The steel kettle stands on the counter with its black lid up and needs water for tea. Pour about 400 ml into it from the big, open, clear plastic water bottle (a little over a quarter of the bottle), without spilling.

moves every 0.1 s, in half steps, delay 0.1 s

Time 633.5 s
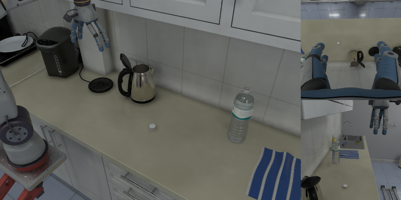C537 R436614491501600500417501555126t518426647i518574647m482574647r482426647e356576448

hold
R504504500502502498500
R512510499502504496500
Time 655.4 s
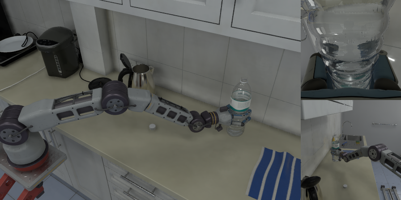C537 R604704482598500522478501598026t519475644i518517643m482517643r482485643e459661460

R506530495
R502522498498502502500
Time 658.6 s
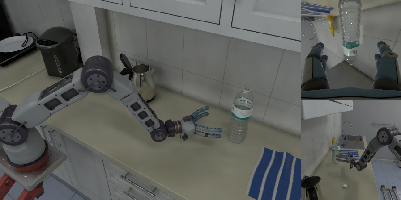C537 R561705472598500520480500598126t519426647i518574647m482574647r482426646e447628456

R494496499
hold
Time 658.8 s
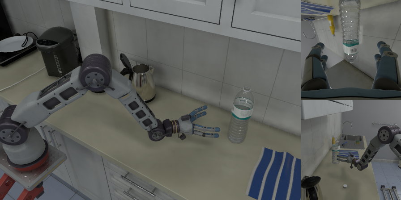C537 R559705472598500520480500598126t519426647i518574647m482574647r482426646e446627456

R500500500
hold
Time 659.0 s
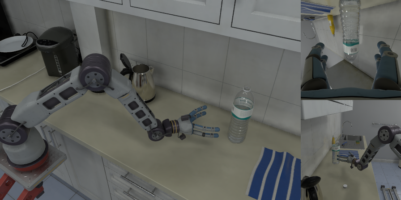C537 R559704471598500520480500598126t519426647i518574647m482574647r482426646e446627455

hold
hold
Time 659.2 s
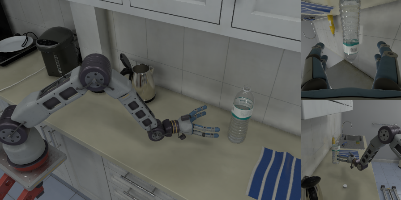C537 R559705471598500520480500598126t519426647i518574647m482574647r482426646e446627455

hold
hold
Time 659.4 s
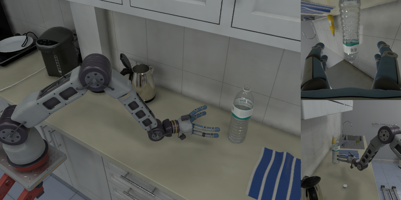C537 R559705472598500520480500598126t519426647i518574647m482574647r482426646e446627455

hold
hold
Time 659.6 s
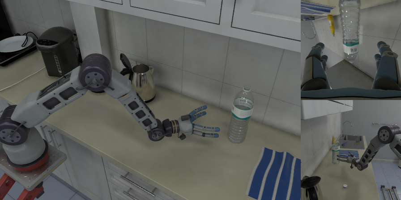C537 R559705472598500520480500598126t519426647i518574647m482574647r482426646e446627456

hold
hold
